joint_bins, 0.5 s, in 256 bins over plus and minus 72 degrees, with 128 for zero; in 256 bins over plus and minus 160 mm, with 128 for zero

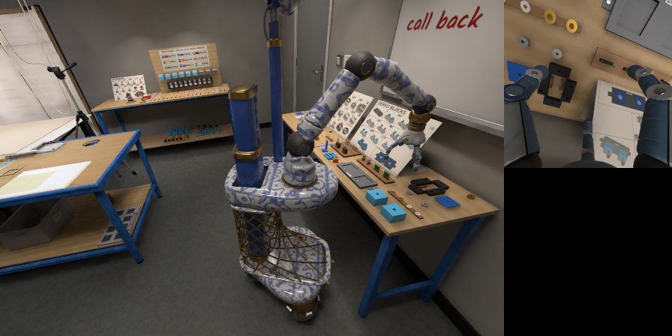R joints -19 30 0 96 0 54 -85, 515 161 850, 0 1 -100, -25 97 1, 128, tips 0 -72 147, 62 36 147, -63 36 147. Torso joints 430. Base. Camera 104 -813 1392, -26 81 -53, 96 25 -9

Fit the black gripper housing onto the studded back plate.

135 164 128 79 128 142 107 230 128 128 128 128 128 128 128 128 128 129 128 128 128
